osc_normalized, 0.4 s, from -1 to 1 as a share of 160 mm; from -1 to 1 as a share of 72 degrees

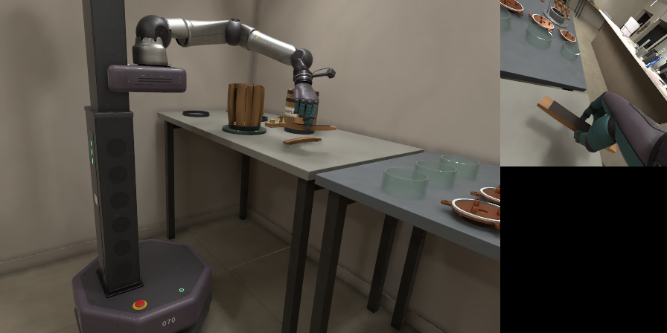R 441 -388 902, 0 0 -100, -50 -86 0, 9, tips 15 30 124, 15 63 126, 7 45 63, -10 43 56, -22 42 51. Base. Camera -332 -1144 1073, 56 77 -29, 82 -57 6

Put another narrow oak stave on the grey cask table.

[-0.001, 0.000, 0.001, 0.000, 0.000, 0.000, 1.00, 0.000, 0.000, 0.000, 0.000, 0.000, 0.000, 0.000, 0.000, 0.000, 0.000, 0.000, 0.000, 0.000, 0.000, 0.000, 0.148, -0.081, 0.022]
